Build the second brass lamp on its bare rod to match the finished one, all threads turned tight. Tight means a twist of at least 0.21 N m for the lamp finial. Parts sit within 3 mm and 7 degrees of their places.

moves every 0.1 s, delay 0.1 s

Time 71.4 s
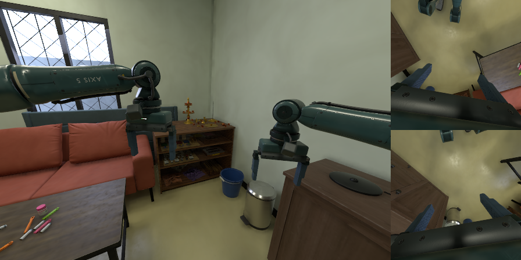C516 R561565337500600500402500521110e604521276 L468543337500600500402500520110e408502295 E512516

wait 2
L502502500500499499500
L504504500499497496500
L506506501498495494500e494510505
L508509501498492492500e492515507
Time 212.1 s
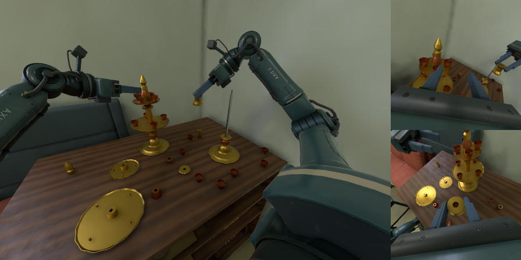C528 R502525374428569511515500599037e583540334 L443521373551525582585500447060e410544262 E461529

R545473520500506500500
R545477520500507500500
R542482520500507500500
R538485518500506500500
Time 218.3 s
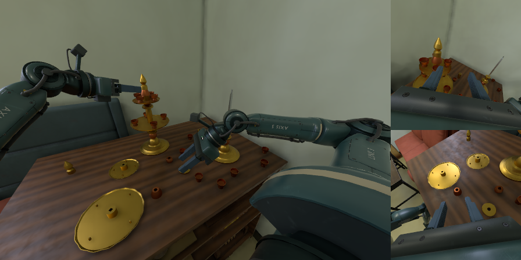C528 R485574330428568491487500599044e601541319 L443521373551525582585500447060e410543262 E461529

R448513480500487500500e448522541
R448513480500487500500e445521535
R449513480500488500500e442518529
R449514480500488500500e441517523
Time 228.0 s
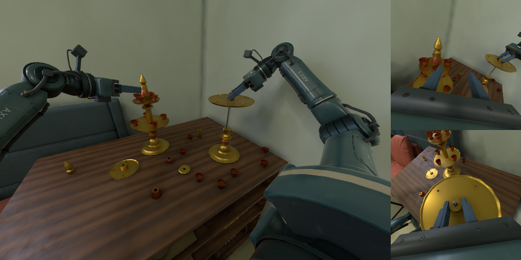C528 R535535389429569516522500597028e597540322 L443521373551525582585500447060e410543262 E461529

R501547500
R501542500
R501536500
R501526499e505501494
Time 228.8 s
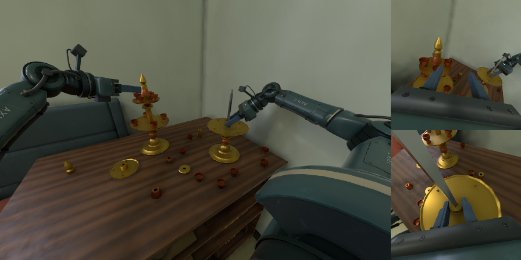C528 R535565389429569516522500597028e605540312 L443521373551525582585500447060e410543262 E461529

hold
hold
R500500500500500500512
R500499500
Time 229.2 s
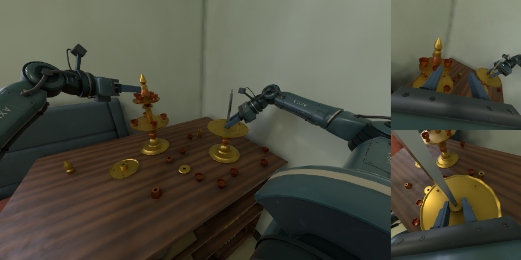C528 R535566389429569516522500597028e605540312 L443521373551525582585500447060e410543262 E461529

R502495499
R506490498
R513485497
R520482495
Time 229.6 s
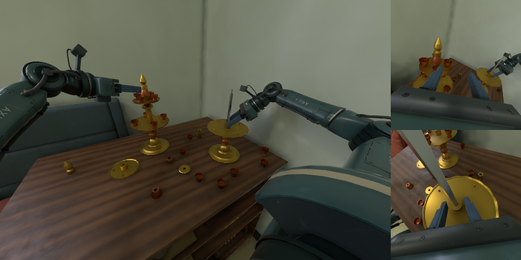C528 R537563388429569516523500597040e606539312 L444521373551525582585500447060e410543262 E461529

R528480494500503500500
R533479494500506500509
R528483497500511500500
R520487500500516500500
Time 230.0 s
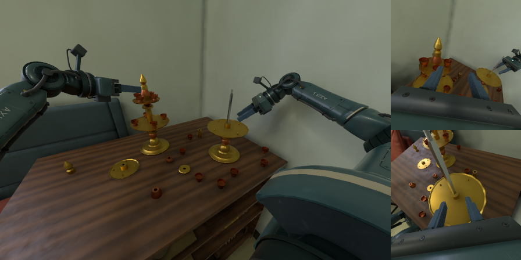C528 R549554386430569521529500596048e609538307 L443521373551525582585500447060e410543262 E461529

R515490502500519500500
R514490502500519500500
R514490502500519500500e506496485
R514491502500519500500e506498484
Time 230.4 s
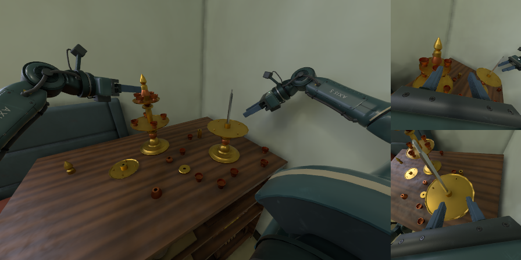C528 R555550387437569537551500586049e613536298 L443521373551525582585500447060e410543262 E461529

R515492502500519500500
R515494502500519500500
R515498501500519500500
R515501501500519500500
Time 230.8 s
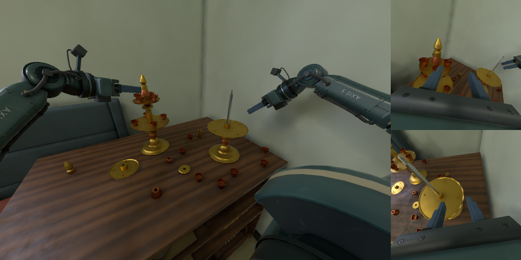C528 R562547388452569554575500566049e615534292 L444521373551525582585500447060e410543262 E461529

R516504501500519500500
R516508501501519500500
R516513500500519500500
R516515500500520500500e500490489
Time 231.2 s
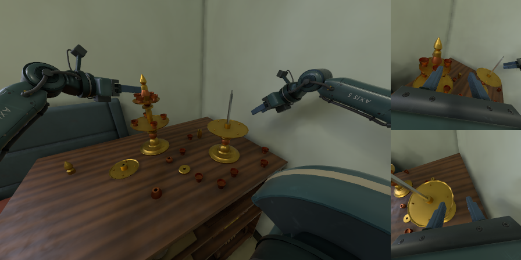C528 R569550388469568566591500542049e616529285 L443521373551525582585500447060e410543262 E461529

R516518500500519500500
R516522500500519500500
R516526499500519500500
R516529499500519500500
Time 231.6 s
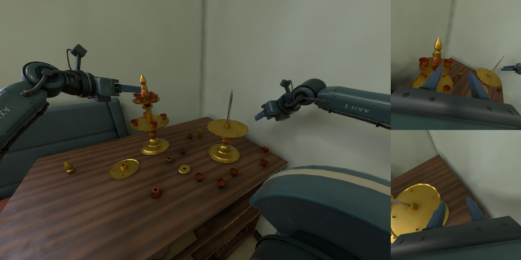C528 R575558388489568572599500515049e615524281 L443521373551525582585500447060e410543262 E461529

R516531499500519500500
R516532499500520500500
R516532498500520500500
R516532498500519500500
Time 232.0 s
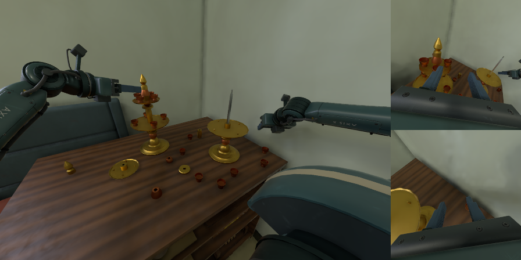C528 R582571388510568572599500487049e615523283 L443521373551525582585500447060e410543262 E461529

R515531499500517499500
R513531500500515499500
R510529502500511500500
R507526504500506500500
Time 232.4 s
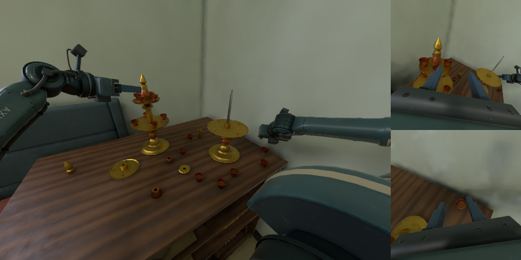C528 R588585387527568568593500464049e614525289 L443521373551525582585500447060e410543262 E461529

R504519504
R502511502500501500500
R501504501
hold
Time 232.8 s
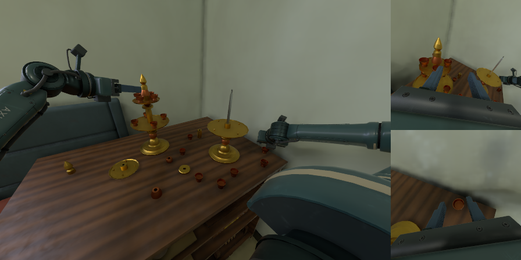C528 R590592389529568567592500461049e613527293 L443521373551525582585500447060e410543262 E461529

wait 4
R500501500
R500501501
hold
hold
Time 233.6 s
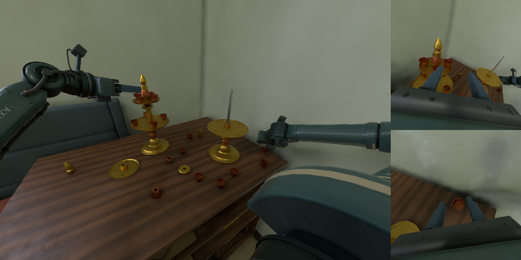C528 R590592389529568567592500461049e613528294 L443521373551525582585500447060e410543262 E461529

hold
R502503501
R503507503
R505514505
R506519506
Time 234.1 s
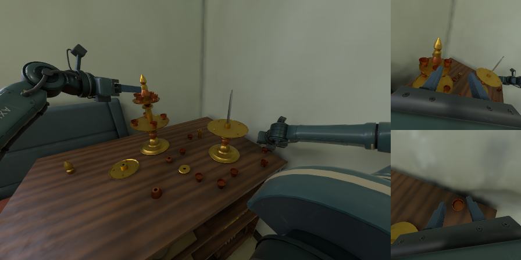C528 R590593390529568567592500461049e613528294 L443521373551525582585500447060e410543262 E461529

R504520505
R501517502
R500512500
R500508500
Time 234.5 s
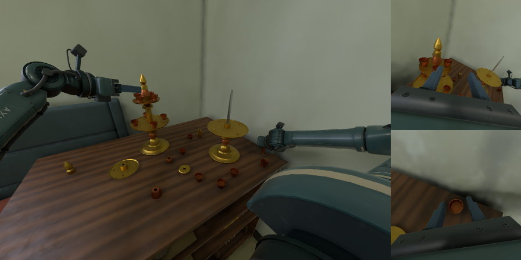C528 R592601392529568567592500461049e612530298 L443521373551525582585500447060e410543262 E461529

R500504500
hold
hold
R500500500500500500460
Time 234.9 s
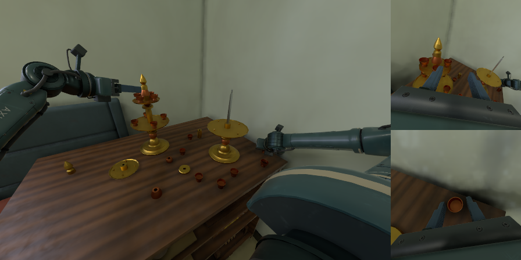C528 R592603392529568567592500461049e612531299 L443521373551525582585500447060e410543262 E461529

R500500500500500500460
R500500500500500500460
R500500500500500500465
hold
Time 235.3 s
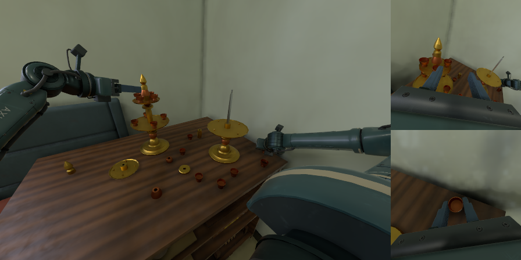C528 R592603392529568567592500461032e612531299 L443521373551525582585500447060e410543262 E461529

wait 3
R500494500
R500487500e503500493
R499476500500499500500
R497468501500498500500
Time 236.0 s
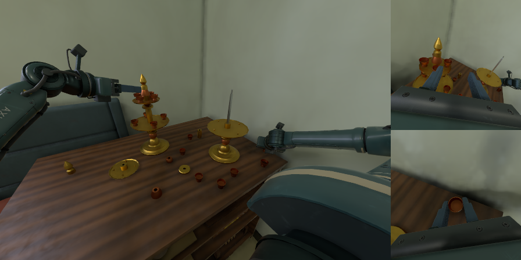C528 R592600392529568567592500461032e612530297 L443521373551525582585500447060e410543262 E461529

R495463502500495500500
R492461503500493500500
R490457504500491500500
R489454504500490500500
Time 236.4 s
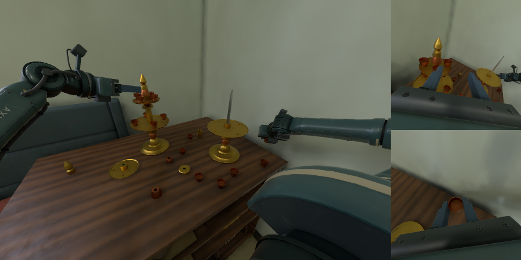C528 R589584392523568569595500468032e613527292 L443521373551525582585500447060e410543262 E461529

R488451504500488500500
R486448504500487500500
R483448505501485500500e501501497
R481450506501483500500
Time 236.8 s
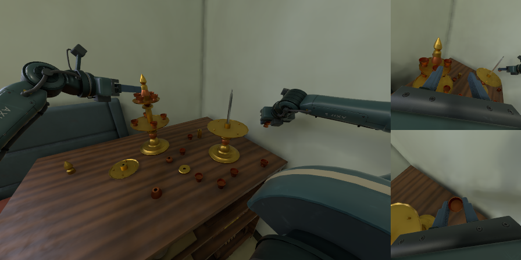C528 R584562394511568572599499486032e614524288 L443521373551525582585500447060e410543262 E461529

R480458506500482500500
R479466506500481500500
R479477506500481500500
R479486505500481500500
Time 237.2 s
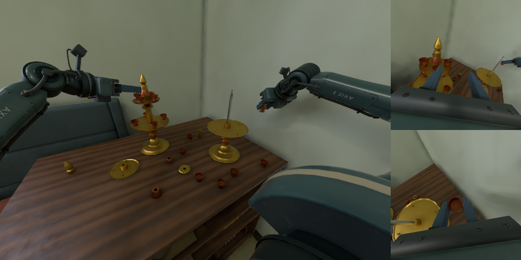C528 R575546396491568573599500513032e614526291 L444521373551525582585500447060e410543262 E461529

R479494505500481500500
R479499505500481500500
R480503504500481500500
R480505504500481500500
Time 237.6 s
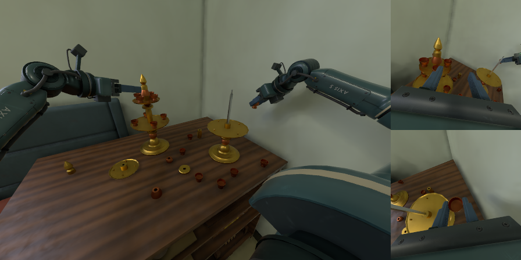C528 R566543398471568567592500540032e612529296 L443521373551525582585500447060e410543262 E461529

R480505504500481501500
R479505504500481501500
R480506503500481500500
R480506503500481500500
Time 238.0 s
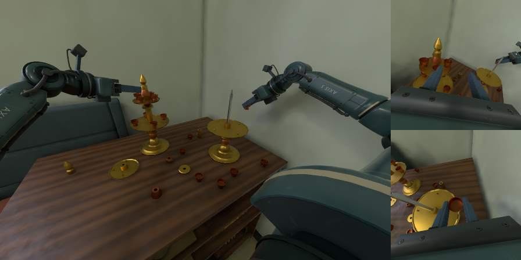C528 R557546400453568556577500564032e610533302 L443521373551525582585500447060e410543262 E461529

R480505503501481500500
R480505503501481500500
R481505502500481500500
R481505502500481500500
